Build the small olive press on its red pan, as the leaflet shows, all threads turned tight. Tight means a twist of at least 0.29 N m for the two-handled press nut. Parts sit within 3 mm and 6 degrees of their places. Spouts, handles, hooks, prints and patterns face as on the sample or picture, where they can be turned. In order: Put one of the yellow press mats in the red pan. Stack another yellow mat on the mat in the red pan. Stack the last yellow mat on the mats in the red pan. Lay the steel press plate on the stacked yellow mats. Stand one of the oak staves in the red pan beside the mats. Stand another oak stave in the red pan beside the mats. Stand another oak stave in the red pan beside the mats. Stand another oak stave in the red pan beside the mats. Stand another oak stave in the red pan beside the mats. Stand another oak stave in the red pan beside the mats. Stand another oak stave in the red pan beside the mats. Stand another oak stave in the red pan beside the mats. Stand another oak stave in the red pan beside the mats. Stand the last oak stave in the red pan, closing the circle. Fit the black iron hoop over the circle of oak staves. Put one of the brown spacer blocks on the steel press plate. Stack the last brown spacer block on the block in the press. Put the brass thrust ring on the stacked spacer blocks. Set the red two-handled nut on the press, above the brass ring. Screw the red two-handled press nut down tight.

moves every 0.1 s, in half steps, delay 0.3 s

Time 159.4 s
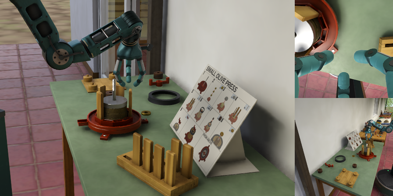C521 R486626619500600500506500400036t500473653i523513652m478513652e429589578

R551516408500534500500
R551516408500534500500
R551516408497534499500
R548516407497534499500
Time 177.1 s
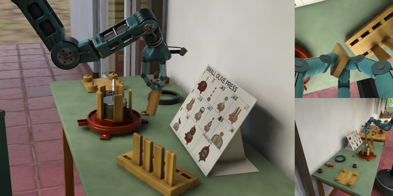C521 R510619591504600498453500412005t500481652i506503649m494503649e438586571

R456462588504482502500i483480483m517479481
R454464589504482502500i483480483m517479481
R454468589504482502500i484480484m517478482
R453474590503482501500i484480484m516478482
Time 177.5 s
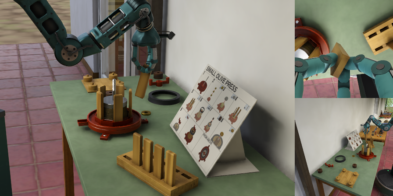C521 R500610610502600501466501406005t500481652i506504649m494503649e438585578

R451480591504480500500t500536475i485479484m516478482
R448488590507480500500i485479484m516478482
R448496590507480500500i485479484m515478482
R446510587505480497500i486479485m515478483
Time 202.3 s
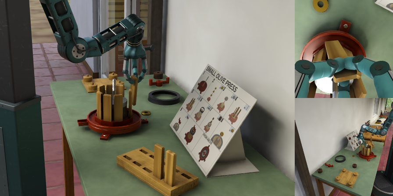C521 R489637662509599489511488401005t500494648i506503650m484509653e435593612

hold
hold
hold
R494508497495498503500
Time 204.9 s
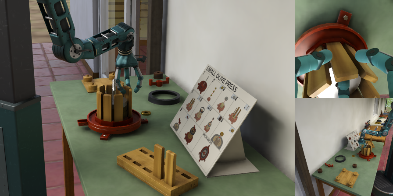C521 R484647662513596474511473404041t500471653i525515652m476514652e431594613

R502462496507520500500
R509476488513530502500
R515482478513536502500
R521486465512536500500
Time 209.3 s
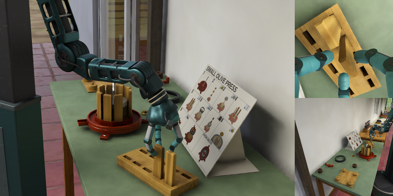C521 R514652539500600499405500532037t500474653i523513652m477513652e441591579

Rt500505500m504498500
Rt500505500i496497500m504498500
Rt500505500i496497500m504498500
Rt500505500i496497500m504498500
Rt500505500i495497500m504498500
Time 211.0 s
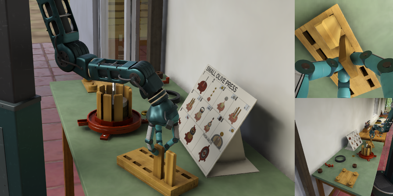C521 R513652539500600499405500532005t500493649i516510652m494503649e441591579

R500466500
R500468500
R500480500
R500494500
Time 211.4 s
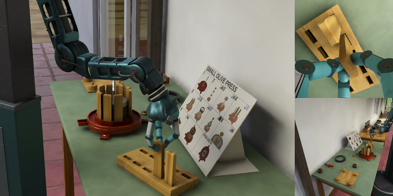C521 R513648539500600499405500532005t500494648i516509652m494503649e441591579

hold
hold
R490492519501492502500
R481482543501482502500
R472474563500472500500
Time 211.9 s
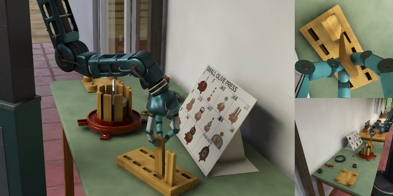C521 R514644539500600499405500532005t500494648i516510652m494503649e441591579

R463468577503464501500
R462466582503462501500
R462466582503462501500
R464468581503462501500
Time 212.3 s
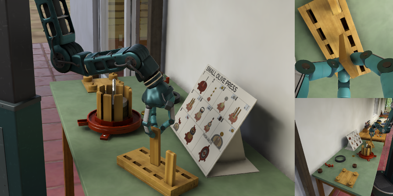C521 R509640549499600500401500517005t500494648i516510652m494503649e436593583

R463466579503462501500
R463466579501462502500
R463466579502460503500
R462468578504460502500
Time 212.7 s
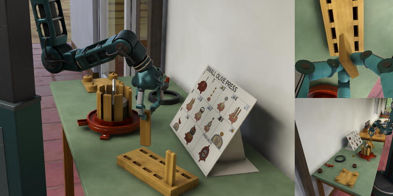C521 R502633565500600501400500491005t500494648i516510652m494503649e427596590

R462468575504462502500
R462468575504462502500
R462468575504462502500
R460470574505464504500
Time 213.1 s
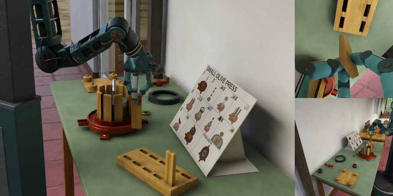C521 R492625584498600501409499459005t500494648i516510652m494503649e421597593

R460472574506464503500
R458472575506462503500
R456472576507462505500
R454474575509462504500
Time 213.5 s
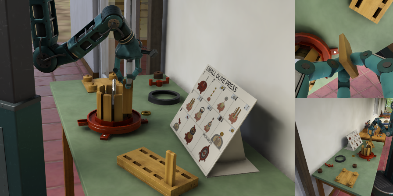C521 R483618601496600502424499435005t500494648i516510652m494503649e418597595

R454474575509462504500
R451478575507464505500
R447482572508464507500
R445488569510464506500
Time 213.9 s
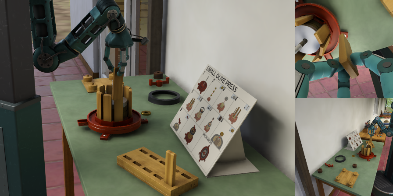C521 R473612617493600505446501416005t500494648i516510652m494503649e417597596

R447492563509462504500
R448500558506462503500
R449510552504464502500
R455520547503462501500
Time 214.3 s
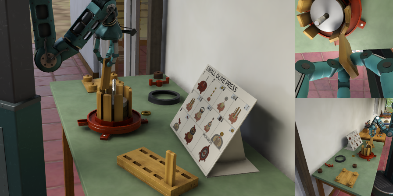C521 R461609633488599508472505404005t500494648i516510652m494503649e417597597

R460530539503462498500
R468542532501464495500
R476552526499464491500
R484558521500464488500
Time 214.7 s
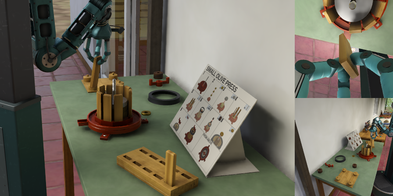C521 R451612644486599506501506400005t500494648i516510652m494503649e415597596

R492564514500464488500
R501568509498466489500
R506566506497468488500
R509552504498476489500
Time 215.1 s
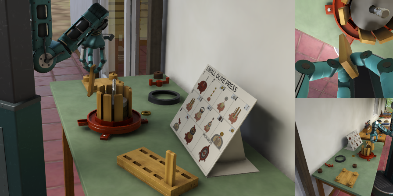C521 R446624649492600502529504404005t500494648i516510652m494503649e411597593

R508534502500484496500
R505514501501492497500
R503502501
hold
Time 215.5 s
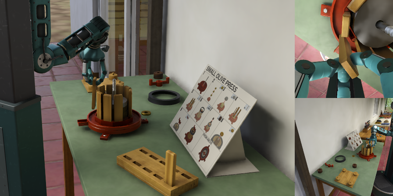C521 R447636650499600500547500412005t500494648i516510652m494503649e410597592

hold
R507506500497502495500
R513514499497504490500
R512518500
R503518501499502498500
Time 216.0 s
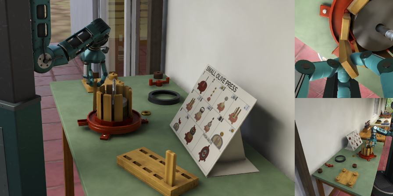C521 R448638650500600500551500414005t500494648i516510652m494503649e410597592

R500518500
R500518500
R500524500
R500526500
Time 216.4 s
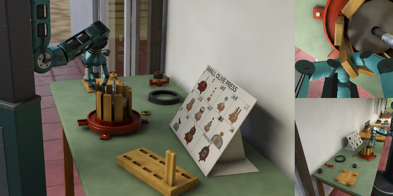C521 R450641650504600498549496413005t500494648i516510652m494503649e409597591

R500518500
hold
hold
hold
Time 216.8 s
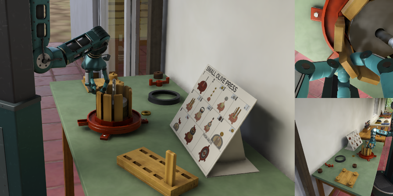C521 R450646650504600498548496413005t500494648i516510652m494503649e409597591

Rt500518487i465480472m527485475
Rt500504496i479488487m511493490
Rt500486503i499499498m491505501
Rt500480504i506504500m483510503
Rt500479505i507504500m481511504
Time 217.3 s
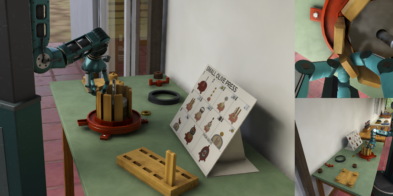C521 R450647650504600498548496413005t500494648i517510652m494503649e409597591

Rm484509503
Rt500497500m495503501
Ri501500500m501500500
R500486500t500502500
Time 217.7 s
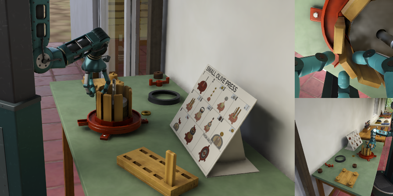C521 R450647650504600498548496413034t500473652i522513652m479512652e409597591

R500460500
R500450500500508500500
R499462498498522501500
R503476494498532504500
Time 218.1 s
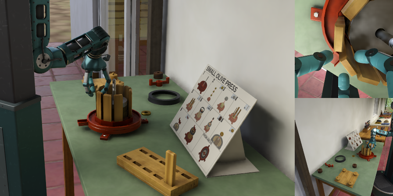C521 R450646650504600498548496413038t500473652i524514652m476514652e409597591

R509484483499536503500
R517486474499536503500
R524488465501536502500
R531492457501536502500
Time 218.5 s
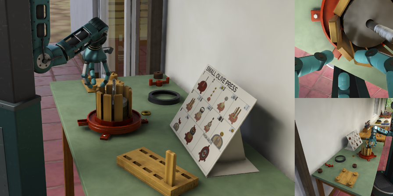C521 R450637649502600497532496405037t500473653i524514652m477513652e409597591

R533496449500536500500
R535496445499536498500
R537496444499538498500
R539498440497538499500
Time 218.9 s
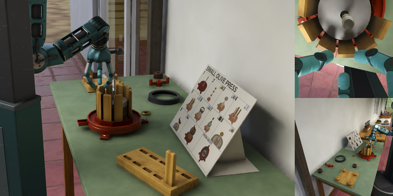C521 R456635641500600497505497400037t500473653i524514652m477513652e405596590

R541500439497536499500
R543500438497536499500
R544502435498536501500
R544502433500536500500
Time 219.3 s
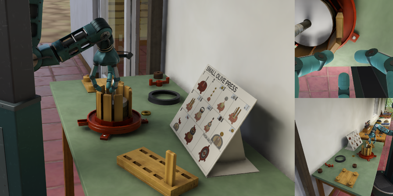C521 R464634628499600497477496403037t500473653i524514652m477513652e402596591

R543502431499536498500
R543502431496536498500
R542504429497536499500
R543504427497536499500
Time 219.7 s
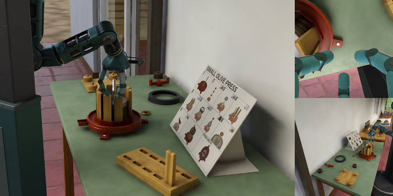C521 R473635615498600497454496411037t500473653i524514652m477513652e403596595

R543504427499536498500
R545504426499536498500
R545502426499536498500
R544502424499536498500
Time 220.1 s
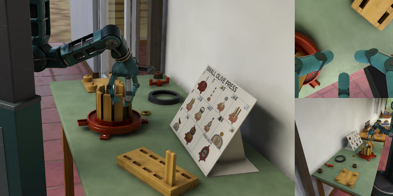C521 R483635597497600497429496430037t500473653i524514652m477513652e409597596

R545504423499536498500
R545504423499538498500
R544502421499538498500
R543502419499536498500
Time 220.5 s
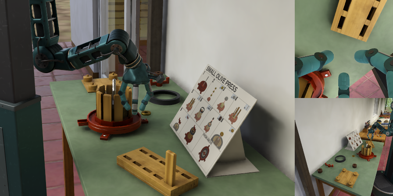C521 R492636583497600498414497449037t500473653i524514652m477513652e418597595

R543504419499536498500
R542504420497536499500
R542504420497536499500
R544506421499536498500
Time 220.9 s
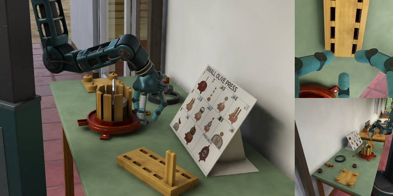C521 R503637563498600499402498479037t500473653i524514652m477513652e428596589

R544508421499536498500
R544508424498536497500
R540510426500534496500
R534512439500528496500
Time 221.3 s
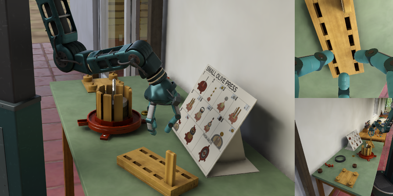C521 R511638547498600500400498503037t500473653i524514652m477513652e439592581

R524510458499520498500
R515506478499512498500
hold
hold
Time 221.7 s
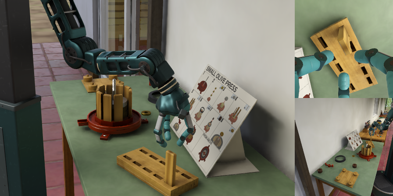C521 R521641530500600500405499530037t500473653i524514652m477513652e449586573

hold
hold
R500522500500502500500
R500544500
